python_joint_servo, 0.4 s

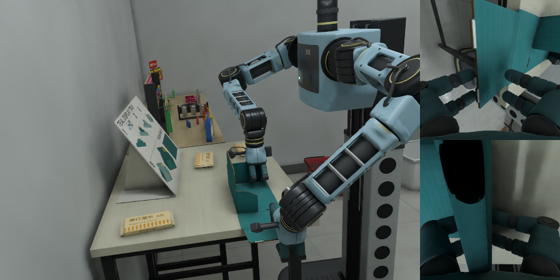R joints 73 5 -105 99 -110 75 9, 315 72 -5, 0 3 -100, -1 -100 -3, 2, tips 19 -11 108, 19 7 104, -19 8 105, -19 -11 109. L joints 82 92 -123 93 -41 59 -119, 315 385 -2, 1 -67 -74, 1 -74 67, 37, tips 19 26 111, 19 -27 111, -19 -26 111, -19 26 111. Torso joints 713. Base. Camera 502 1117 507, -4 -95 -31, -99 8 -10
right.servo_j([1.268, 0.082, -1.831, 1.723, -1.928, 1.317, 0.164])
right.gripper.move(0.002)
right.move_thumb(0.019, -0.011, 0.108)
right.move_index(0.019, 0.007, 0.104)
right.move_middle(-0.019, 0.008, 0.105)
right.move_ring(-0.019, -0.011, 0.109)
left.servo_j([1.425, 1.602, -2.145, 1.621, -0.717, 1.033, -2.076])
left.gripper.move(0.037)
left.move_thumb(0.019, 0.026, 0.111)
left.move_index(0.019, -0.027, 0.111)
left.move_middle(-0.019, -0.026, 0.111)
left.move_ring(-0.019, 0.026, 0.111)
torso.move(0.713)
base.move(0.000, 0.000, 0.000)

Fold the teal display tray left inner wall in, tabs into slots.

right.servo_j([1.267, 0.059, -1.840, 1.698, -1.923, 1.337, 0.165])
right.gripper.move(0.000)
right.move_thumb(0.019, 0.000, 0.101)
right.move_index(0.019, -0.008, 0.085)
right.move_middle(-0.019, -0.007, 0.086)
right.move_ring(-0.019, 0.007, 0.094)
left.servo_j([1.462, 1.700, -2.057, 1.727, -0.735, 1.132, -1.991])
left.move_thumb(0.019, 0.028, 0.111)
left.move_middle(-0.019, -0.027, 0.111)
left.move_ring(-0.019, 0.026, 0.110)
base.move(0.000, 0.000, -0.001)
